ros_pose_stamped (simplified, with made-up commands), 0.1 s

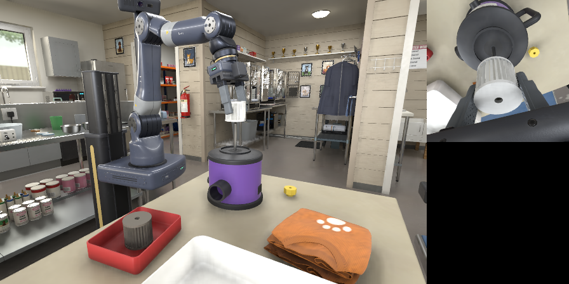R 511 -181 257, 25 -10 -96, 36 93 -1, 54. Base. Camera 690 -787 299, -37 91 -21, 93 37 -1
pose: {position: {x: 0.5111, y: -0.1813, z: 0.2572}, orientation: {x: 0.184, y: 0.973, z: -0.028, w: 0.134}}
gripper: {position: 0.0544}
base: {forward: 0.0000, left: 0.0000, turn_left: 0.000}

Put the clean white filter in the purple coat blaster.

pose: {position: {x: 0.5112, y: -0.1812, z: 0.2320}, orientation: {x: 0.184, y: 0.973, z: -0.027, w: 0.134}}
gripper: {position: 0.0485}
base: {forward: -0.0001, left: 0.0000, turn_left: 0.000}
